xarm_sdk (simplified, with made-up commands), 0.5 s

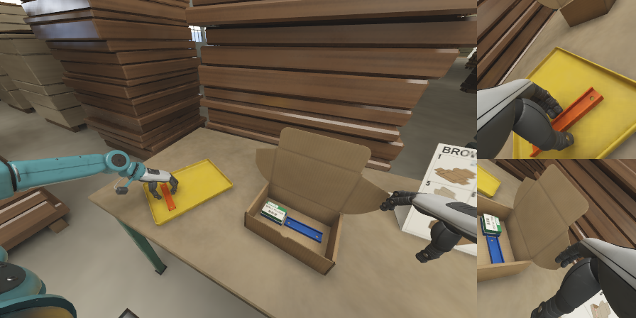R 478 -212 1013, 20 3 -98, 88 44 19, 88, tips 15 -4 125, 21 98 125, 4 99 125. L 441 481 839, 0 0 -100, -84 54 0, 37, tips 15 -19 125, 21 -71 126, 4 -72 125. Base. Head 24 37. Camera 164 35 1336, 73 33 -59, 41 -91 0
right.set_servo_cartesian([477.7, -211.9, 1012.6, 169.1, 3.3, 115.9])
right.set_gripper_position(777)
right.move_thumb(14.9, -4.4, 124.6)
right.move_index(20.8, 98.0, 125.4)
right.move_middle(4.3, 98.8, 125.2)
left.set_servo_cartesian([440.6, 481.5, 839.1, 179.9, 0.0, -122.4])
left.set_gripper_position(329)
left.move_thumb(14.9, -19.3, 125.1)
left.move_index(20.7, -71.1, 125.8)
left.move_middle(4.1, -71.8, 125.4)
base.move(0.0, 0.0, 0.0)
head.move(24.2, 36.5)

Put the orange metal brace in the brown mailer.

right.set_servo_cartesian([477.9, -211.6, 1012.8, 169.1, 3.3, 115.9])
right.set_gripper_position(780)
right.move_thumb(15.0, -4.7, 124.5)
right.move_middle(4.3, 98.3, 125.3)
left.set_servo_cartesian([440.6, 481.5, 837.1, 180.0, 0.0, -122.4])
left.set_gripper_position(152)
left.move_thumb(14.9, -29.5, 124.1)
left.move_index(20.7, -59.9, 125.4)
left.move_middle(4.1, -62.2, 125.4)
base.move(0.1, 0.0, 0.0)
